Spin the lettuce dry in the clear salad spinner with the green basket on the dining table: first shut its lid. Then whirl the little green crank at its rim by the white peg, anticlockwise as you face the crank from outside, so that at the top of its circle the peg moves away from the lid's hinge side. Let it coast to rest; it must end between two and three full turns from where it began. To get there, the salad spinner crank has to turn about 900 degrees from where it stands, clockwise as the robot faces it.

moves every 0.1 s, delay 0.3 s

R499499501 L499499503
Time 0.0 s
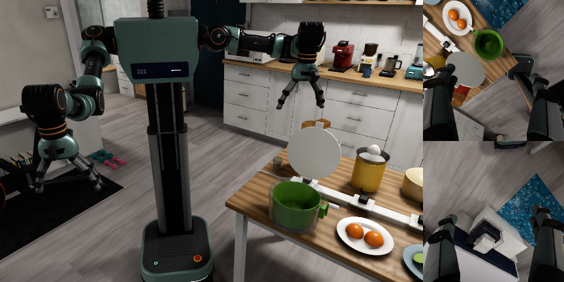C527 R402612404500600500599500513126t500425646i512574647m488574647e392580478 L573588488500600500401500487126t500575645i512426647m488426647e580554564

L499499503
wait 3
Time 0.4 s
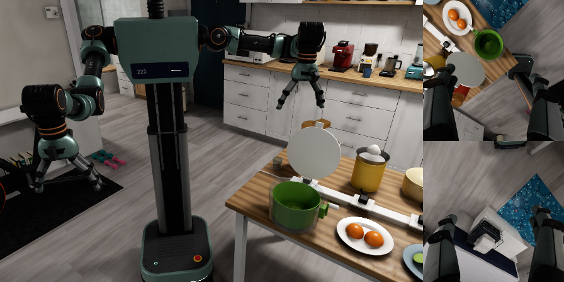C527 R402612404500600500599500513126t500425646i512574647m488574647e392580478 L573588488500600501401500487126t500575645i512426647m488426647e580554564

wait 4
L500500503t500499500i500501500m500501500
L508504503501504501500t500491500i500509500m500509500
R498499502 L519508503502508503500t500488500i500512500m500512500
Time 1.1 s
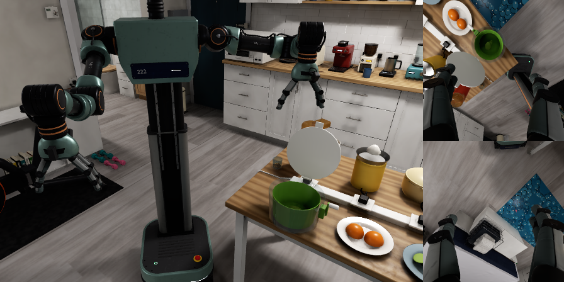C527 R402611404500600500599500513126t500425646i512574647m488574647e392579478 L573588488500600501401500487126t500575645i512426647m488426647e580554564

L529513506503512505500t500489500i500511500m500511500
L536517510503514506500t500491500i500511500m500511500
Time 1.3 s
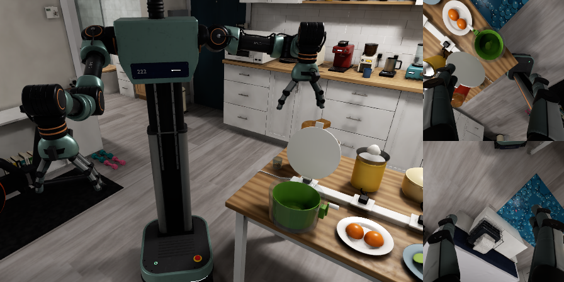C527 R402611404500600500599500513126t500425646i512574647m488574647e392579478 L573588488500600501401500488126t500574646i512427647m488427647e580553564

L541518516504515507500t500493500i500511500m500511500
L541516520503516507500t500494500i500511500m500511500
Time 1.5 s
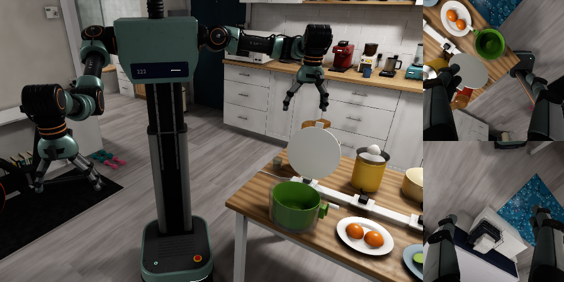C527 R402611404500600500599500513126t500425646i512574647m488574647e392580478 L579590488497600503400497495113t500566646i512436647m488436647e580555563

L540513524502516506500t500494500i500511500m500511500
L540511528502516505500t500494499i500511497m500511497
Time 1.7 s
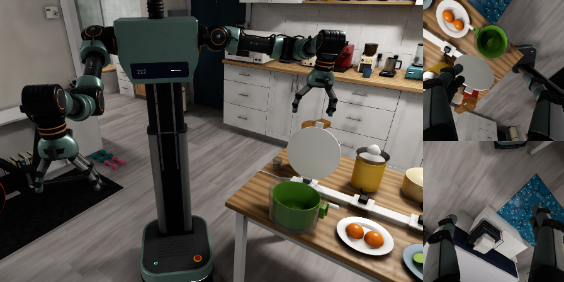C527 R402611404500600500599500513126t500425646i512574647m488574647e392580478 L587595491492599506401492506103t500561646i512441647m488441647e580555564

L540511532502516505500t500493499i500511493m500511493
L538512532500516505500t500492500i500512488m500512488
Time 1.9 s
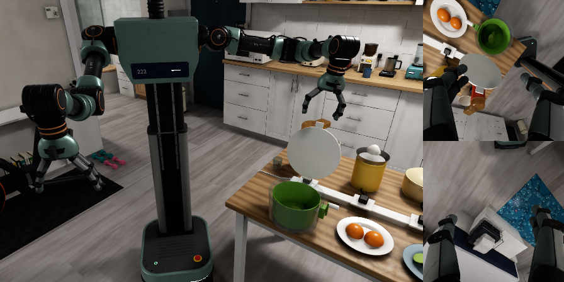C527 R402611404500600500599500513126t500425646i512574647m488574647e392580478 L597598495487599510403485517092t500557646i512448647m488448647e580556564

L534516533500516505500t500491498i500512486m500512486
L530521534500516505500t500491495i500511490m500511490
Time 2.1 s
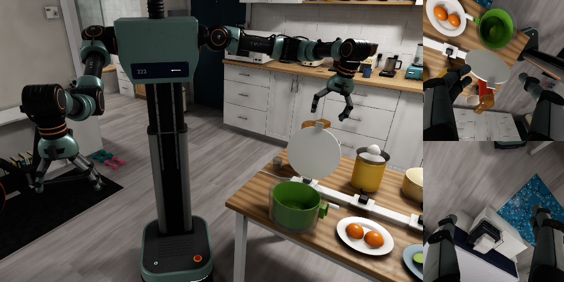C527 R402611404500600500599500513126t500425646i512574647m488574647e392580478 L606601501484598513406481528081t500553646i512455646m488455646e580555564

L522527533500516506500t500491491i500511495m500511495
L515531530500515506500t500490488i500510499m500510499
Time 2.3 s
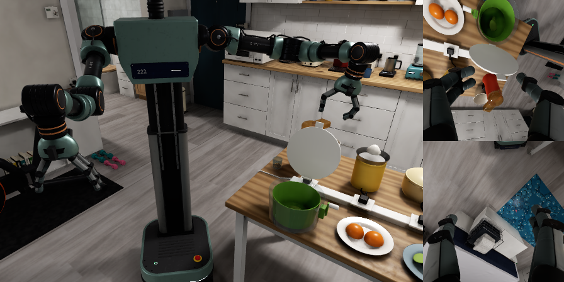C527 R402611404500600500599500513126t500425646i512574647m488574647e392580478 L615604508481597515411477539069t500549645i512463638m488463638e580555564

L508529523500512505500t500489489i500506500m500506500
L502521516500509503500t500491492i500505499m500505499
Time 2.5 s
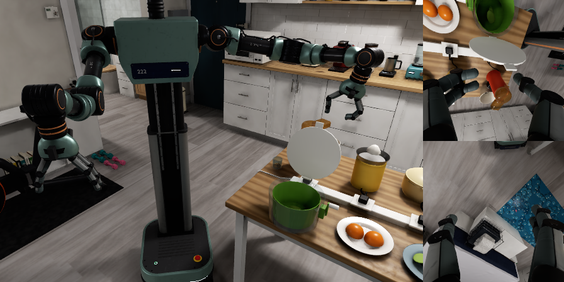C527 R402611404500600500599500513126t500425646i512574647m488574647e392580478 L621609515478596517417473549056t500542643i512470631m488470631e580557564

L499510509500505501500t500493496
Lt500494499i500503500m500503500
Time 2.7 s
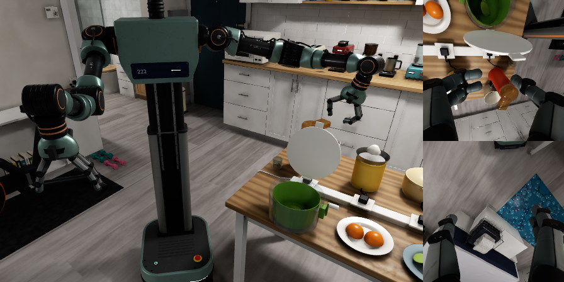C527 R402611404500600500599500513126t500425646i512574647m488574647e392580478 L624617521475595519424469557043t500536635i512476631m488476631e579560563

Lt500494500
L497499501500500500500t500497500i500499500m500499500
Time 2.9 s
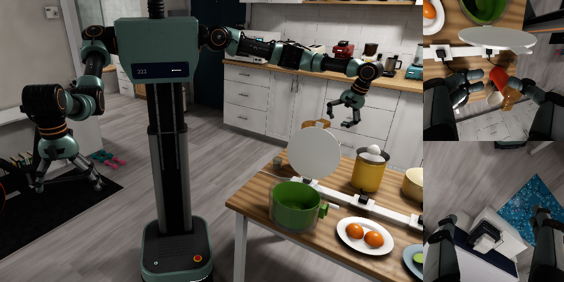C527 R402611404500600500599500513126t500425646i512574647m488574647e392580478 L625621523474594521428467562035t500530630i512478631m488478631e578562562

Lt500495499i500502499m500502499
Lt500497500i500501500m500501500
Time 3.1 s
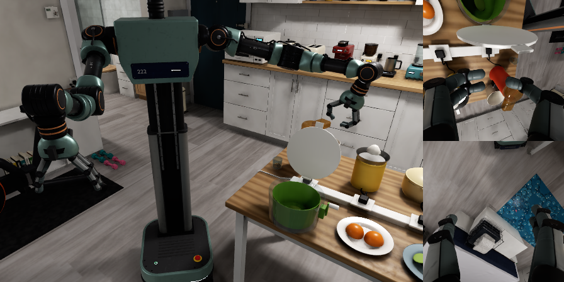C527 R402611404500600500599500513126t500425646i512574647m488574647e392580478 L625621523474594521429467562030t500527629i512480631m488480631e578562563

L498498502t500498499i500503499m500503499
Lt500495498i500505498m500505498
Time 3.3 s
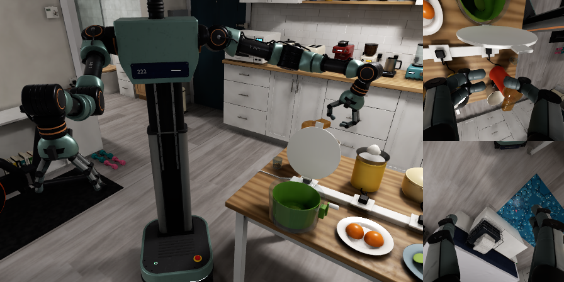C527 R402611404500600500599500513126t500425646i512574647m488574647e392580478 L625621523474594521429467562028t500524629i512480631m488480631e578562562

L498505502t500499500i500499500m500499500
L498517502t500500501i500498501m500498501
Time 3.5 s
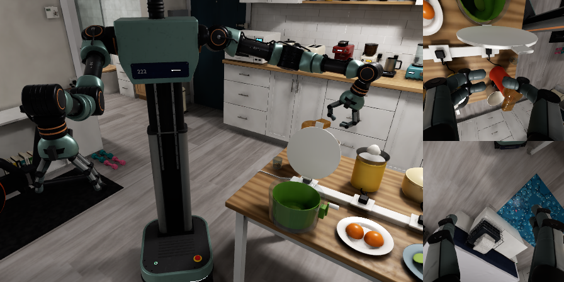C527 R402611404500600500599500513126t500425646i512574647m488574647e392580478 L625621523474594521429467562025t500522629i512481630m488481630e578563562

L497531501
L497542499
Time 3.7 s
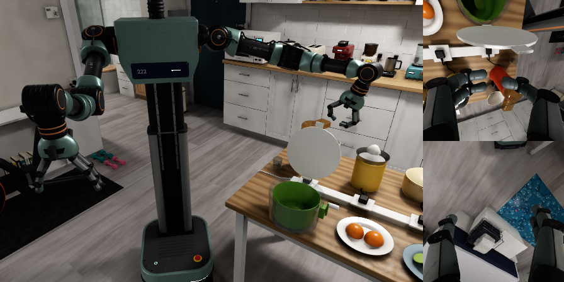C527 R402611404500600500599500513126t500425646i512574647m488574647e392580478 L625622523474594521429467562020t500520628i512483629m488483629e578563562

L494542494
L489534487
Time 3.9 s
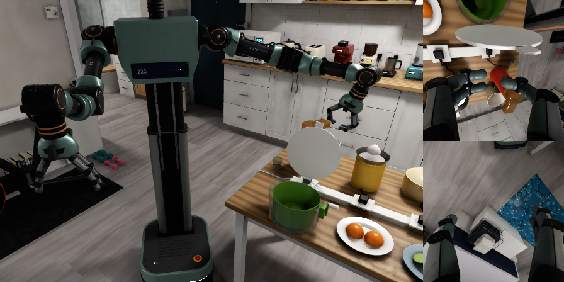C527 R402611404500600500599500513126t500425646i512574647m488574647e392580478 L625627523474594521429467562022t500520629i512481630m488481630e578565561

L485520482500499499500
L483504481500496498500
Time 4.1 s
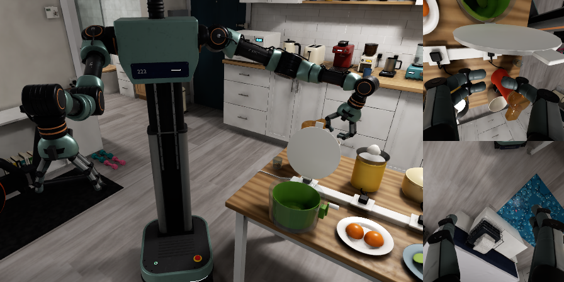C527 R402611404500600500599500513126t500425646i512574647m488574647e392580478 L625634523474594521429467562023t500521629i512481630m488481630e576570558

L481494478499491498500
L479491476498486497500
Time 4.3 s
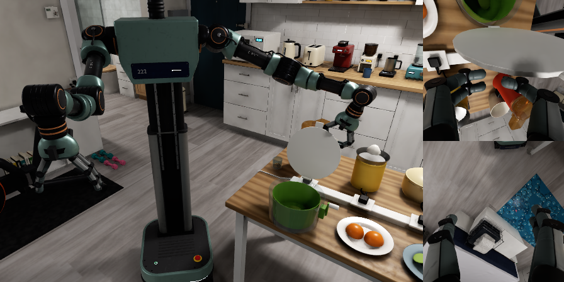C527 R402611404500600500599500513126t500425646i512574647m488574647e392580478 L622644519474594521429467562024t500521629i512481631m488481631e574574554

L477492473497483497500
L477495473497483497500
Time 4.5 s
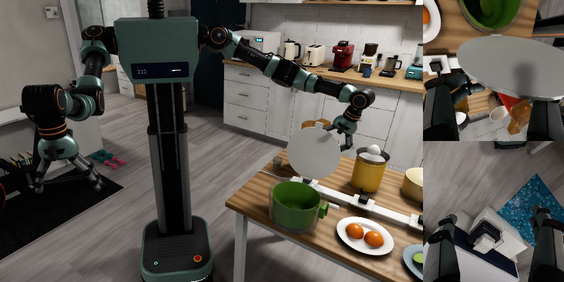C527 R402612404500600500599500513126t500425646i512574647m488574647e392580478 L619644514475595520426468559024t500521629i512480631m488480631e572576553

L477499472497482497500
L478502473497482497500
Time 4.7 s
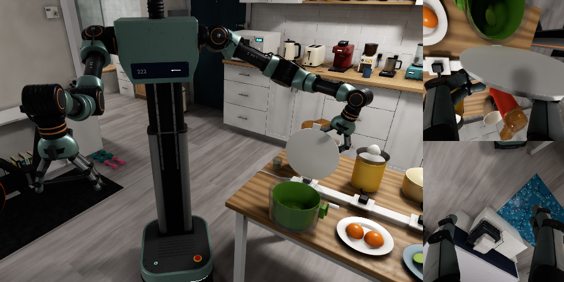C527 R402611404500600500599500513126t500425646i512574647m488574647e392580478 L615643510474595517421470553024t500521629i512480631m488480631e572577555

L479505474497482498500
L480507476497482498500
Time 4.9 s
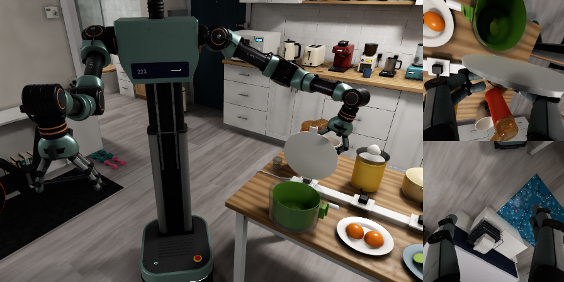C527 R402611404500600500599500513126t500425646i512574647m488574647e392580478 L610642502475596510412473540024t500521629i512480631m488480631e572577557

L482510477498482497500
L482513478498482497500
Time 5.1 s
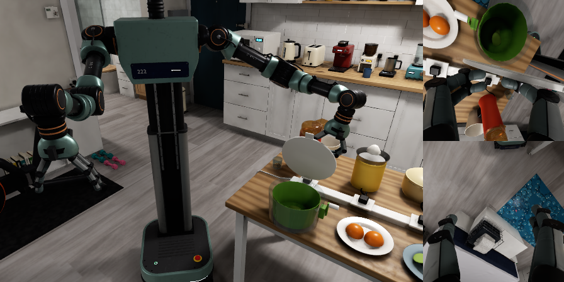C527 R402612404500600500599500513126t500425646i512574647m488574647e392580478 L605643496476597505407476528024t500521629i512480631m488480631e572579557

L483515479497483497500
L483518481497483496500
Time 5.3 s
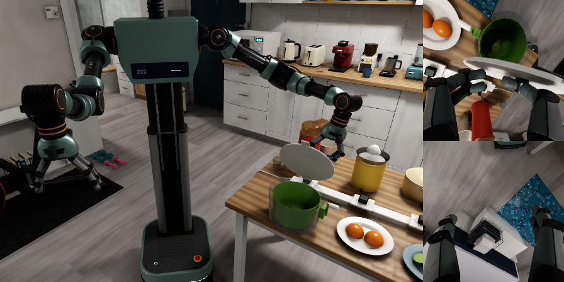C527 R402611404500600500599500513126t500425646i512574647m488574647e392580478 L601645490478597500404478516024t500521629i512480631m488480631e571581557

L484520483497482497500
L485522484497482497500
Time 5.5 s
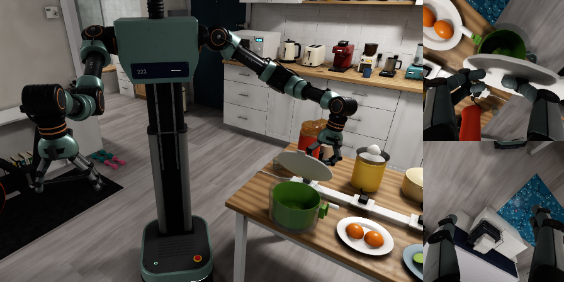C527 R402611404500600500599500513126t500425646i512574647m488574647e392580478 L598647486479598497402479506024t500521629i512480631m488480631e569584556

L487524486498483497500
L488526487498482497500
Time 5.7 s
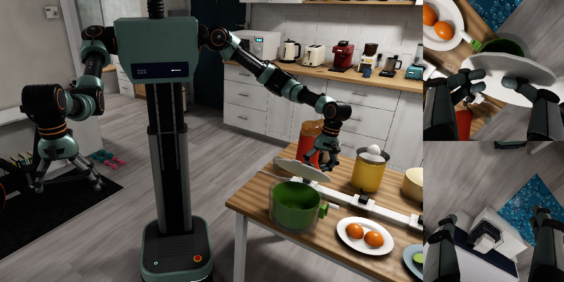C527 R402611404500600500599500513126t500425646i512574647m488574647e392580478 L594653481483598492402483491024t500521629i512480631m488480631e567587556

L490527489497482497500
L492527492497483496500
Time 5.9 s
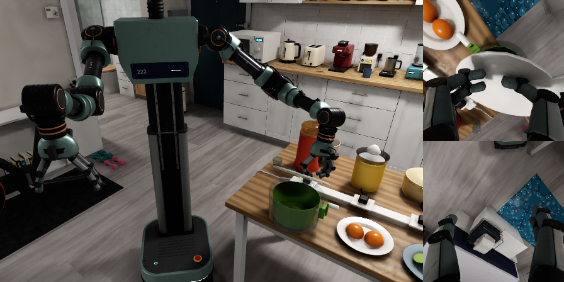C527 R402611404500600500599500513126t500425646i512574647m488574647e392580478 L592658477487598488404484478024t500521629i512480631m488480631e564591556

L494525494498486497500
L495518497499490498500
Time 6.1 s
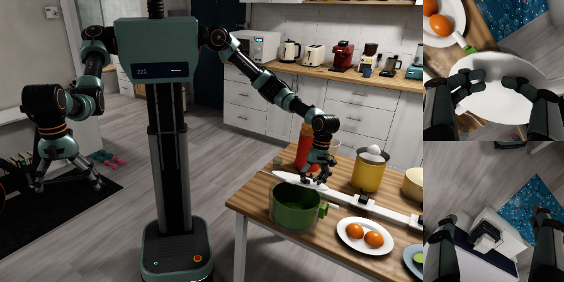C527 R402611404500600500599500513126t500425646i512574647m488574647e392580478 L589664474491598485407486465024t500521629i512480631m488480631e561595554

L497513498499493498500
L497509499499497499500
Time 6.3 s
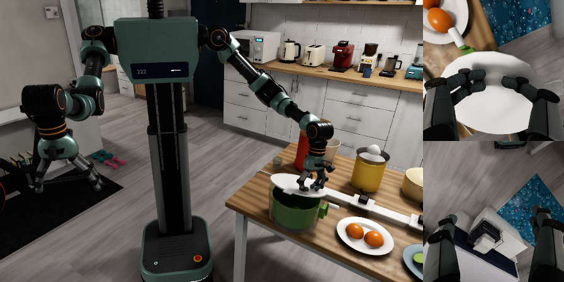C527 R402611404500600500599500513126t500425646i512574647m488574647e392580478 L588670472495598482412487454024t500521629i512480631m488480631e557598554

L498506500
L499504501
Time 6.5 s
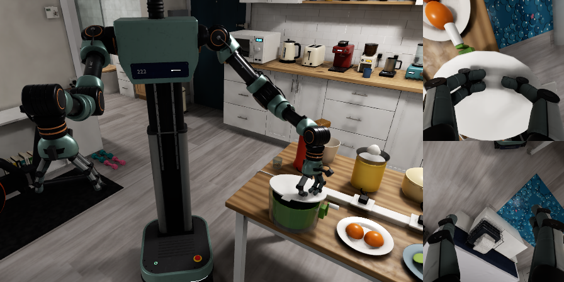C527 R402611404500600500599500513126t500425646i512574647m488574647e392580478 L588673471497598482414488450024t500521629i512480631m488480631e555600553

L499503501
L499501501
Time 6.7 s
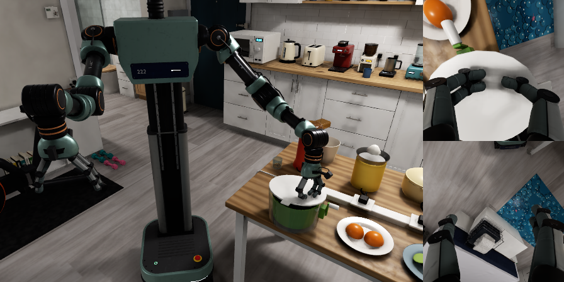C527 R402611404500600500599500513126t500425646i512574647m488574647e392580478 L587676471498598481416488447024t500521629i512480631m488480631e554601553

L498501501
L499501501
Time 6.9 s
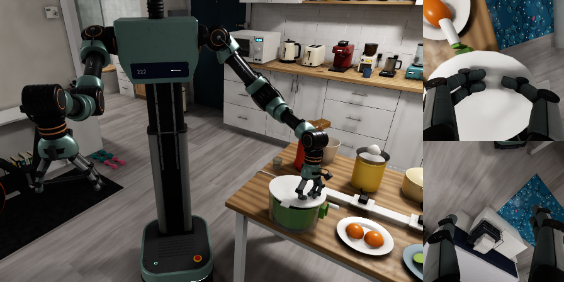C527 R402611404500600500599500513126t500425646i512574647m488574647e392580478 L587677471498598481416488447024t500521629i512480631m488480631e553602552

L499501501
L499500501
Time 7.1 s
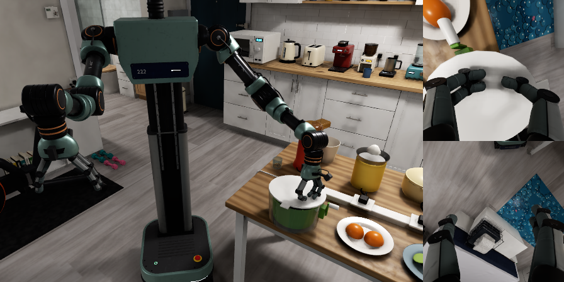C527 R402611404500600500599500513126t500425646i512574647m488574647e392580478 L587678471498598481416488448024t500521629i512480631m488480631e553602552

L499500501
L499500501
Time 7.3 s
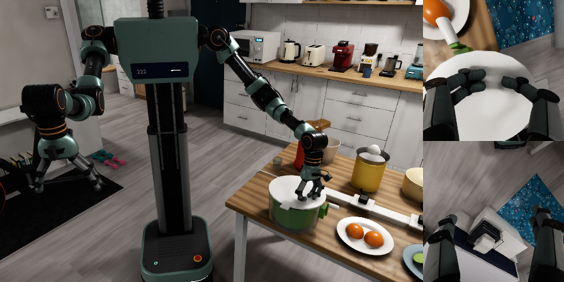C527 R402611404500600500599500513126t500425646i512574647m488574647e392580478 L587678471498598481416488448024t500521629i512480631m488480631e553602551

L499500501
hold
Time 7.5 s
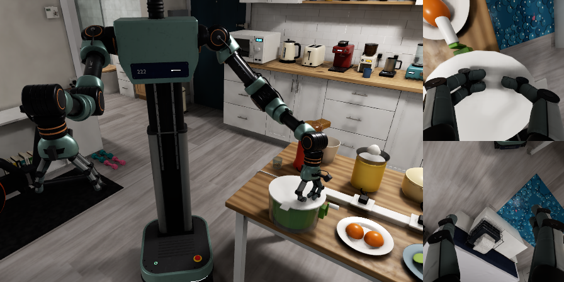C527 R402611404500600500599500513126t500425646i512574647m488574647e392580478 L587679471498598481416488448024t500521629i512480631m488480631e553602551

hold
L506490499502497499500
L514482497504493498500
L528482493505491498500
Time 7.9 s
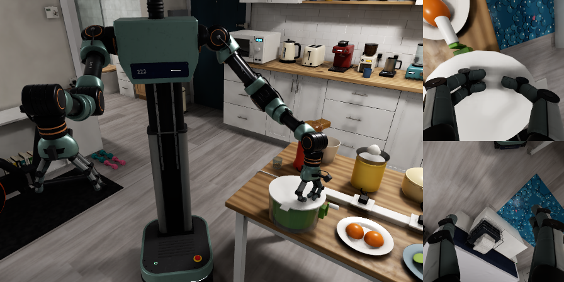C527 R402611404500600500599500513126t500425646i512574647m488574647e392580478 L587679471498598481416488448024t500521629i512480631m488481630e552602551

L537488491505491498500
L534493491504493498500
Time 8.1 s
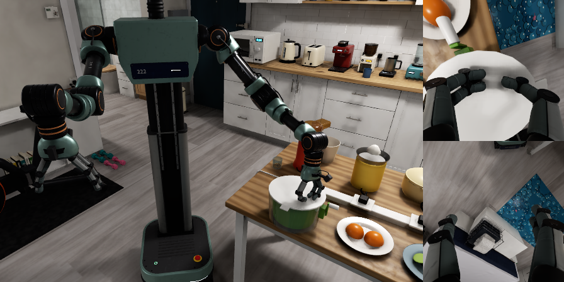C527 R402611404500600500599500513126t500425646i512574647m488574647e392580478 L588678471499598482417489446024t500521629i512480631m488481630e553602550

L525497493503495498500
L512498497
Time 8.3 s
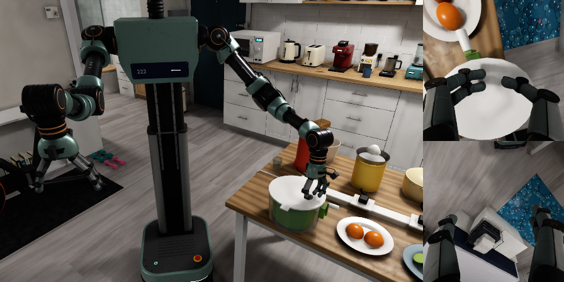C527 R402611404500600500599500513126t500425646i512574647m488574647e392580478 L594674469501599486420492440024t500521629i512480631m488480631e554599545

L502498501
hold
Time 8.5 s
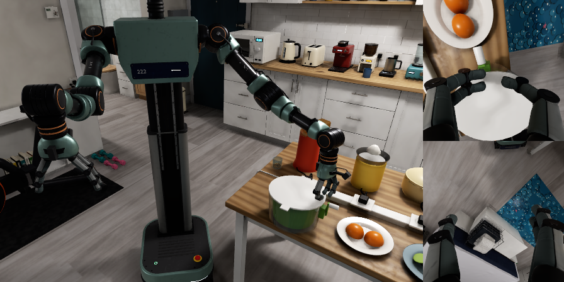C527 R402611404500600500599500513126t500425646i512574647m488574647e392580478 L602673467503599489424495436024t500521629i512480631m488480631e554595536

hold
hold
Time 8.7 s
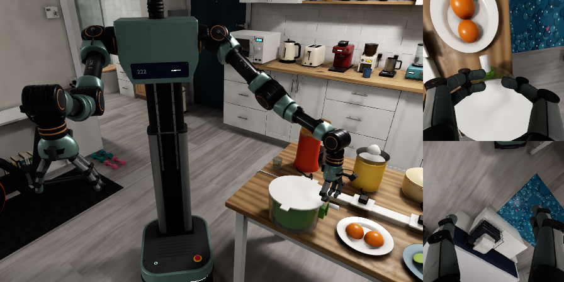C527 R402612403500600500599500513126t500425646i512574647m488574647e392580478 L605673466504599490425496434024t500521629i512480631m488480631e554592531

hold
L497498500
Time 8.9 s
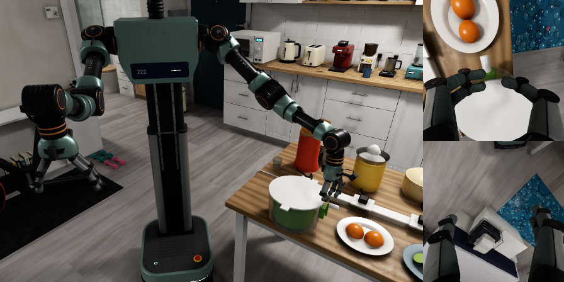C527 R402611404500600500599500513126t500425646i512574647m488574647e392580478 L606673466504599490425497434024t500521629i512480631m488480631e554592531

L497497501
hold
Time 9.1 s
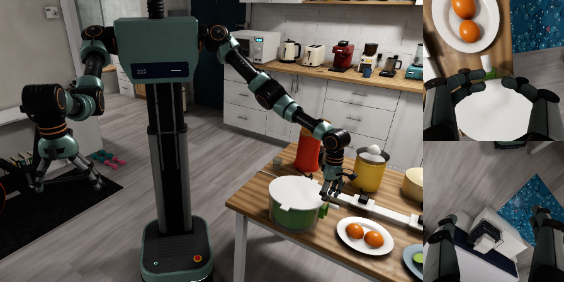C527 R402611404500600500599500513126t500425646i512574647m488574647e392580478 L606673466504599490425497434024t500521629i512480631m488480631e554592531

hold
L498498502
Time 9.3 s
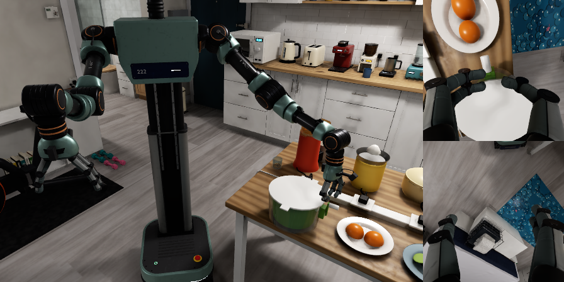C527 R402612404500600500599500513126t500425646i512574647m488574647e392580478 L606673466504599490425497434024t500521629i512480631m488480631e554592531

hold
R499500501
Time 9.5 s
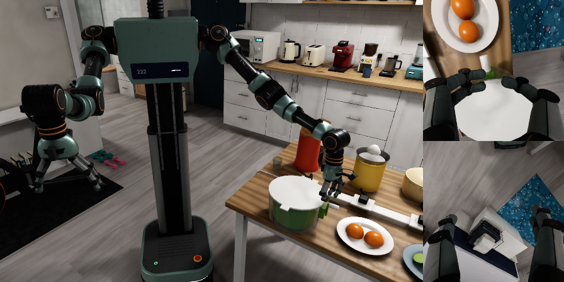C527 R402611404500600500599500513126t500425646i512574647m488574647e392580478 L605673466504599490425497434024t500521629i512480631m488480631e554593532

R499501501
R499502501 L499497502
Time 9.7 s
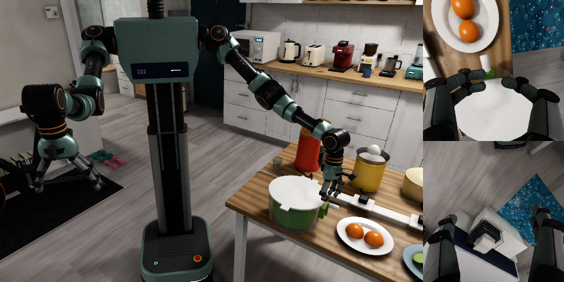C527 R402611404500600500599500513126t500425646i512574647m488574647e392580478 L605673466504599490425497434024t500521629i512480631m488480631e554593532

R499503502e500503499 Le501504500
R499505502e500506499 Le501508501
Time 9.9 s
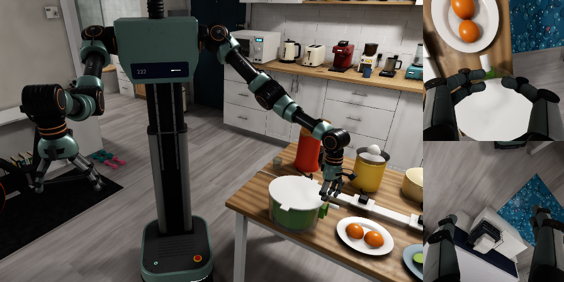C527 R402612404500600500599500513126t500425646i512574647m488574647e392580478 L605673466504599490425497434024t500521629i512480631m488480631e554593532

R499506502e500506498 Le501509501
R498507501e500506498 Le502508501
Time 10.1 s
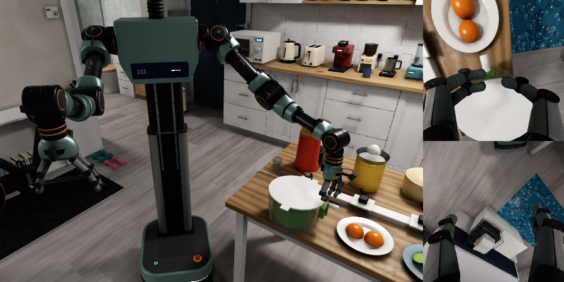C527 R402612404500600500599500513126t500425646i512574647m488574647e392580478 L605673466504599490425497434024t500521629i512480631m488480631e554593532

R498509501e500508499 Le502509502
R498511501e500510499 Le503511502
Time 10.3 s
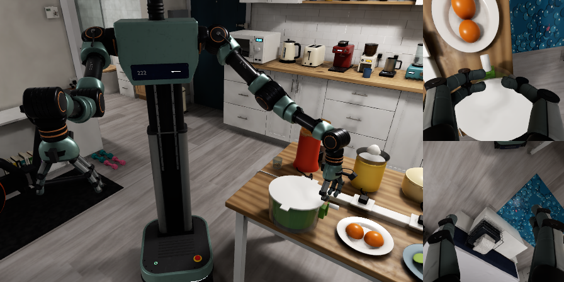C527 R402613404500600500599500513126t500425646i512574647m488574647e392582479 L605673466504599490425497434024t500521629i512480631m488480631e555595533

R499513501e500511499 Le503512502
R499513501e500512499 Le503513502
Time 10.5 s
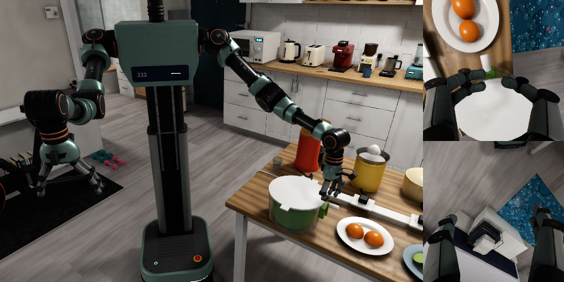C527 R402615404500600500599500513126t500425646i512574647m488574647e392583478 L605673466504599490425497434024t500521629i512480631m488480631e555597534

R499514502e500514499 Le503513502
R499516502e500515499 Le504514502
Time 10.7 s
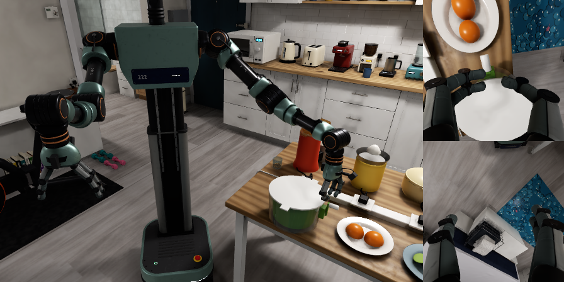C527 R402618404500600500599500513126t500425646i512574647m488574647e392586478 L605673466504599490425497434024t500521629i512480631m488480631e556599535

R499518501e500516499 Le504515502
R499518501e500517499 L498498501e504515502
